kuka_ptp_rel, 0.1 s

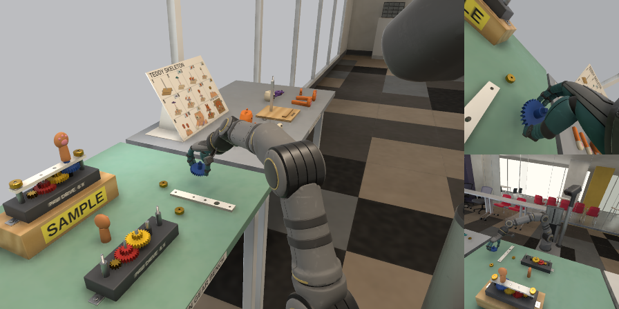R joints 37 19 -10 87 40 32 -54, 501 -346 63, 20 -14 -97, 92 -30 23, 50, tips 13 6 104, 20 68 105, 5 69 105. Torso joints 315. Base. Camera 39 429 548, 37 -82 -44, -91 -41 0

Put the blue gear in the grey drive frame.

PTP_REL {A1 -1.78, A2 -5.17, A3 1.40, A4 5.60, A5 -0.08, A6 -4.22, A7 2.37}
GRIP(34.7)
